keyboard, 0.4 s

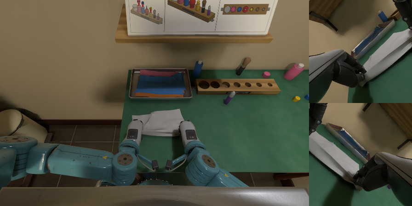R 115 575 225, 1 94 34, 2 -34 94, 0, tips 14 43 123, 22 50 125, 5 52 124. L -64 574 228, 0 94 34, -2 34 -94, 0, tips 14 -49 120, 23 -56 126, 3 -57 125. Base. Head 0 57. Camera 1361, 0 84 54, 100 0 0

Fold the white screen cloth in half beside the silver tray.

R> z10 thumb -2 -31 12 index 2 26 9 middle -1 13 5 L> z11 thumb -2 32 12 index 2 -21 8 middle 0 -10 5
